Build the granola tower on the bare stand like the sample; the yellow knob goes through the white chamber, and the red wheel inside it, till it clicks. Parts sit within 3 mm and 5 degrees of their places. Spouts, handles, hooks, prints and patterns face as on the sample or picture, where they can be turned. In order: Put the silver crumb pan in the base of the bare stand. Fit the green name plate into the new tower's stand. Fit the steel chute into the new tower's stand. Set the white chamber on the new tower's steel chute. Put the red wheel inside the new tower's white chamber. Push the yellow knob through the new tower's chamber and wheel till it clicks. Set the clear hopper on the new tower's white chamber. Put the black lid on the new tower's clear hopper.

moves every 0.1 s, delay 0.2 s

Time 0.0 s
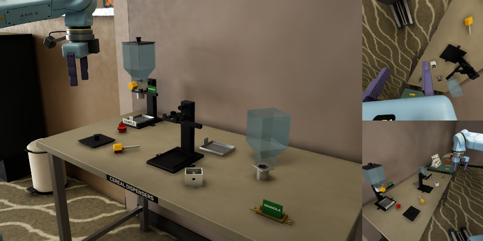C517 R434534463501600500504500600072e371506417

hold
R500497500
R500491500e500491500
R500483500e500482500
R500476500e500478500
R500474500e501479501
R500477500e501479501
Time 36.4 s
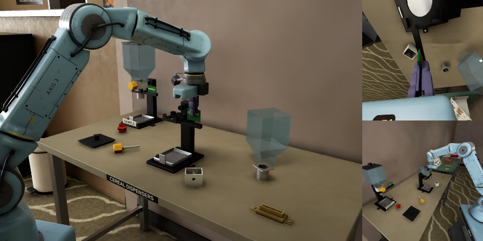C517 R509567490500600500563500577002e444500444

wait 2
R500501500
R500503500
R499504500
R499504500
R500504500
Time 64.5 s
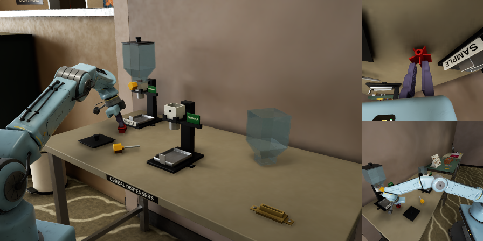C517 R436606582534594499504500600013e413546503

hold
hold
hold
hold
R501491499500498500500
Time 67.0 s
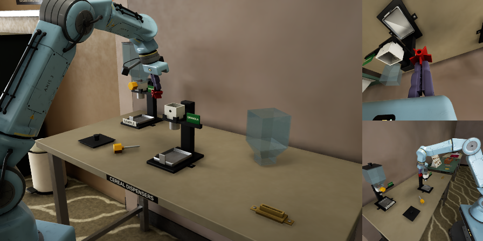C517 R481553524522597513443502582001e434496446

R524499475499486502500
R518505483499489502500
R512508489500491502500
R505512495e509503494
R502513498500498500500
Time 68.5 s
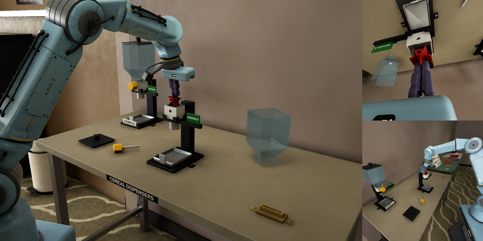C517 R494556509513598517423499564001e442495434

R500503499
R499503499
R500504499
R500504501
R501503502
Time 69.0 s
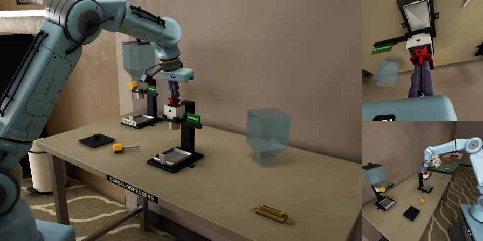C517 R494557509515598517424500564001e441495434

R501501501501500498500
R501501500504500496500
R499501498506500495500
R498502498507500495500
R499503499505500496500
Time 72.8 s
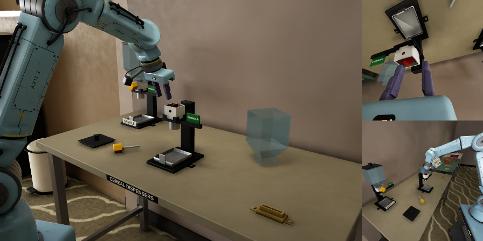C517 R480558512522595521433499574045e430490432

R459526516498510502500e496504516
R461531517498510503500
R462533517498509503500
R465535516498509502500
R467537516498510502500
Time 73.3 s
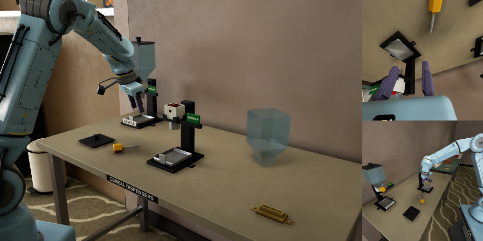C517 R455574522519597513450498587050e426492444

R471538516498510502500
R474538513498509502500
R478536511499508502500
R485531509499508501500
R492526505499506501500
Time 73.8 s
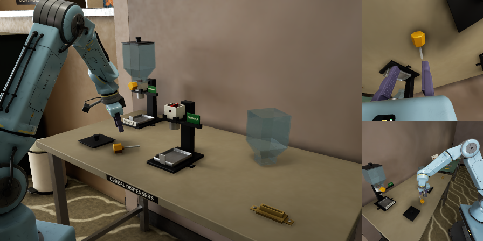C517 R441592530518598507465500594050e425497457

R496519503499504501500e505509512
R500509500
R500503500
hold
hold
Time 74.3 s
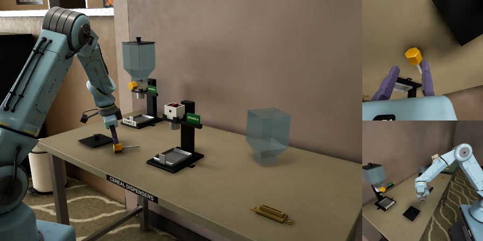C517 R438602532517598504473500596050e426503465

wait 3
R501507501
R502514501
R502518501
R501518500501500500500
R501516500
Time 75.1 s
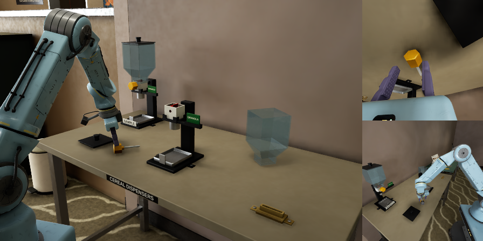C517 R438605532517598504473500596050e426504467

R501512500
R501506499
R501502497
hold
hold
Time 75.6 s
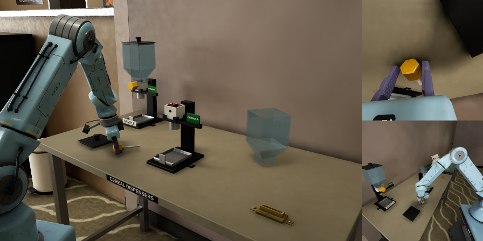C517 R439613532517598505473500596050e427507470

R500500500500500500460
R500500500500500500460
R500500500500500500460
R500500500500500500463
hold
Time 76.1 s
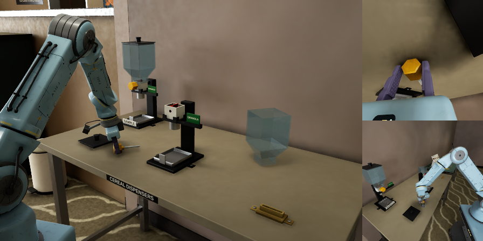C517 R439613531517598505473500596037e427507470

hold
hold
hold
R500491499500499500500
R501482496500497500500
R504475490500494500500
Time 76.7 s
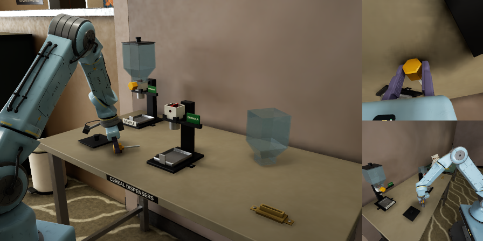C517 R439612531517598505472500596035e427506469

R508472483500492500500
R511468474500491500500
R514465469500490500500
R517464464500491500500e499478455
R519466462499491500500
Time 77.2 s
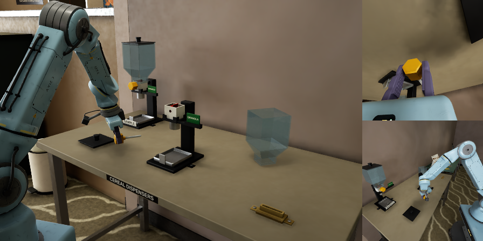C517 R442599524516598507462500592035e427498457

R520467461499491500500
R521468462500491501500
R524470462500490501500
R527472463500489500500
R528476468500487500500
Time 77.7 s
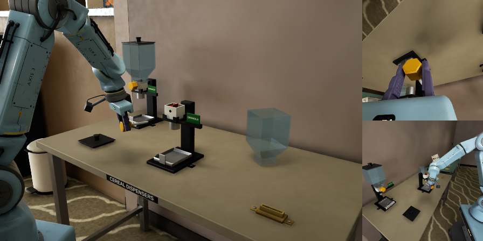C517 R452581503515598510446500584035e422487433

R530481473500485500500
R527489483500486500500
R521495492500489499500
R515501501500493499500
R511504505500496500500
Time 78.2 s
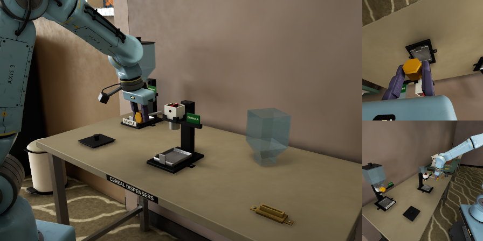C517 R467569487512598513428499569035e418484422

R506504505500498500500
hold
hold
hold
hold
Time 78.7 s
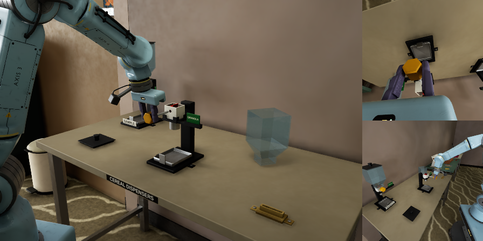C517 R472570488511598514423500563035e422485422

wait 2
R501500500
R502500501
R503501502
R503501504
R504500505
R504499505
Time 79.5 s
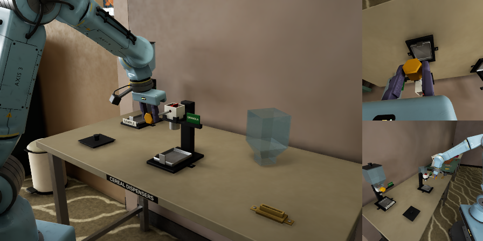C517 R473570489511598514423500563035e423485423

R503500504
R503500504
R504500504
R504500504
R503500504
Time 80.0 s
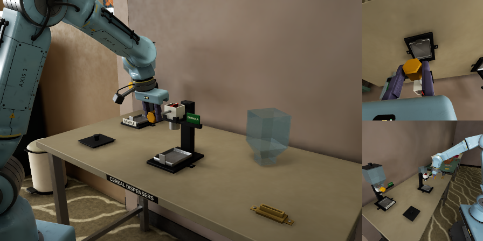C517 R475570492511598514423500563035e426487424

R503500504
R503500505
R504500505
R504500504
R503500504
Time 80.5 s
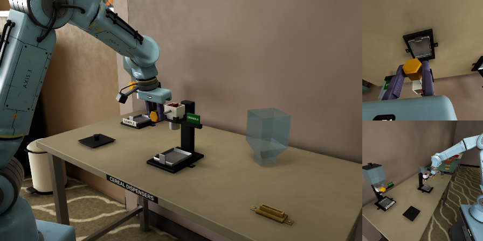C517 R476570494511598514423500563035e428487426

R503500505
R504500505
R504500504
R503500504
R503500504
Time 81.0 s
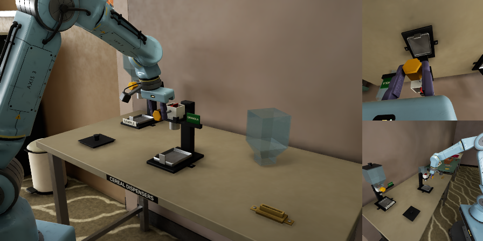C517 R479570496511598514423500563035e431489427

R503500504
R504500504
R504500505
R504500505
R503500504
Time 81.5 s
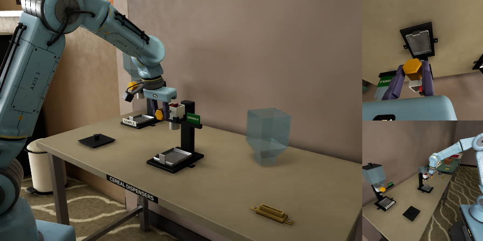C517 R480570498511598514423500563035e433490429

R503500504
R503499504
R503500504
R504500504
R504500505
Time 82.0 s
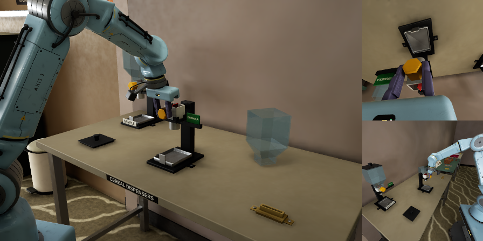C517 R482570501511598514423500563035e435491430

R504500506
R506500507
R507500509500499499500
R501501501500500500500
hold
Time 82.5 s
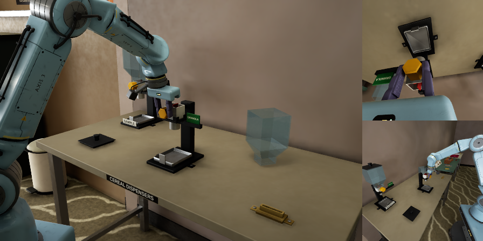C517 R483570501511599513423500564035e436492431

hold
hold
hold
hold
hold
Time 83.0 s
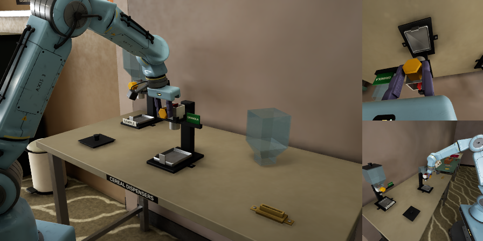C517 R483570501511599513423500564035e436492431

R500501500
R499501499
hold
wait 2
R500501500500500500512
R500501501
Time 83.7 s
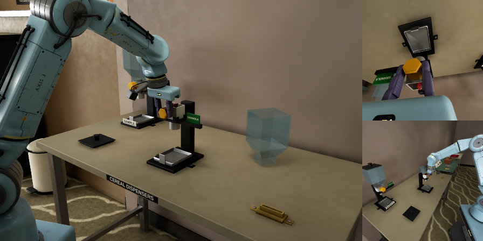C517 R483570501511599513423500564035e436492431

R499501502
R498500502
hold
hold
hold
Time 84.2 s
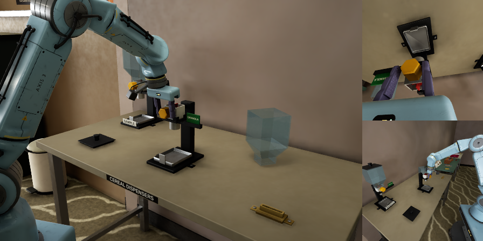C517 R482570502511599513423500564047e436492432

R500491500
R499482501
R500478503
R501482506
R504489513
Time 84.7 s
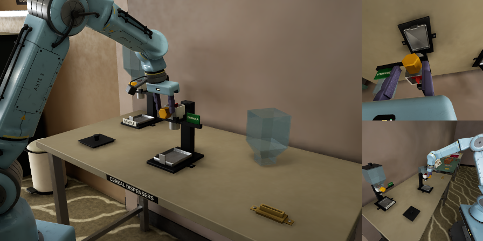C517 R482564503511599513423500564047e434491431

R507495520
R508500521
R506503518
R504505514
R502507509
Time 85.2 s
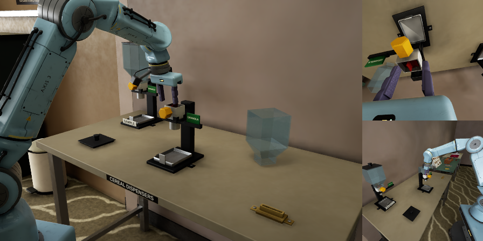C517 R485561511511599513423500564047e437494436

R500506505
R499504504
R498502504
R497501503
hold
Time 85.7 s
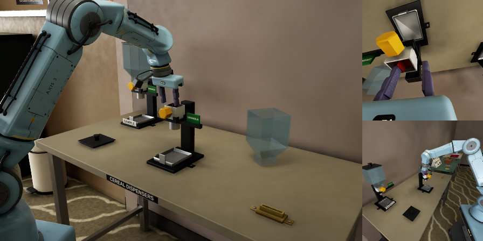C517 R485564515511599513423500564047e440496440

hold
hold
hold
R501492499500501500500
R504485498
R509484496500503498500
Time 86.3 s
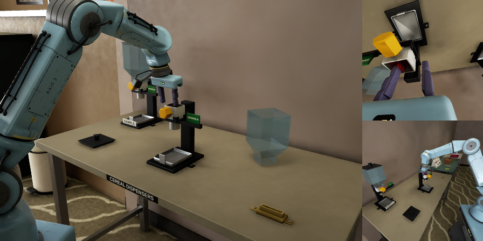C517 R485564515511599513423500564047e439496440

R516487495501506495476
R526487493502508494500
R535487490503509493500e506502496
R544490488503510492500e511504496
R550492487504511492500
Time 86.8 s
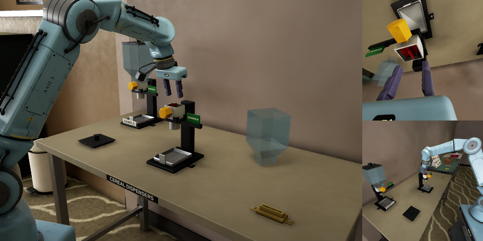C517 R492556513517598513429503570037e439495439

R552496488504510492500
R553498487504509493500
R552500488504508493500
R552502488504508493500
R552503488504508494500
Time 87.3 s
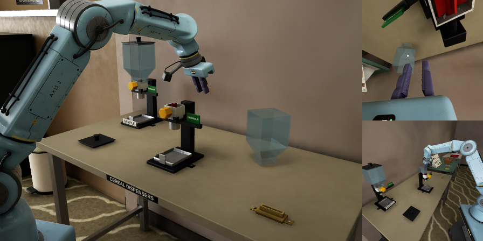C517 R518552506533593515444507583023e447500439

R552505488504508494500
R552507489504508493500
R551508490505508493500e526525502
R549510489506508493500e526526501
R546512490506509492500e522526502
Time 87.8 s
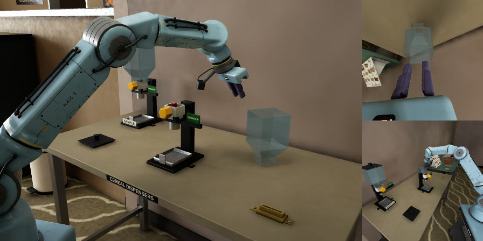C517 R547554499547587516458506590023e459510441

R540514493506508492500
R531515495505507493500
R520515497504505496500
R511514500502502498500
R505508500501501499500
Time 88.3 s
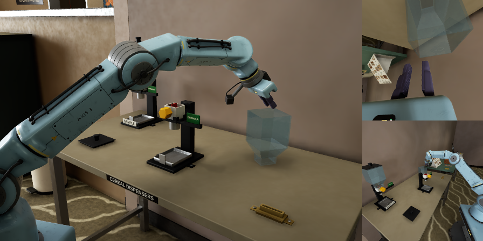C517 R570561494560579516472501596023e471523442

R501502500
hold
hold
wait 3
R503508501500500499500
R506516501
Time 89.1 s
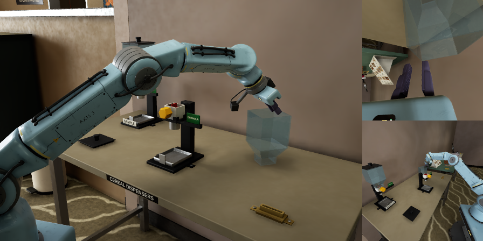C517 R573565494562577517474500597023e472526443

R507521502499499499500
R507519502
R505517502
R505514501
R503507497
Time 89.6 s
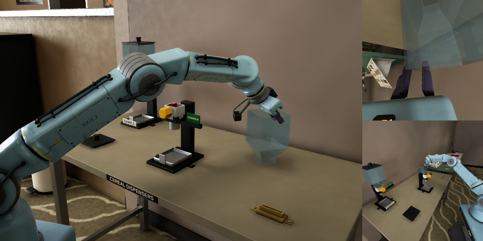C517 R576574495563576516474501596023e475530444

R502503494
R501500495
hold
hold
R500500500500500500477
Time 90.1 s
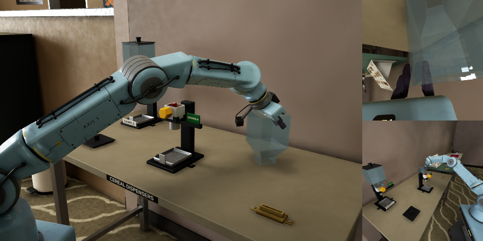C517 R577576494563576517474501596023e476531443

hold
hold
hold
R500500500
hold
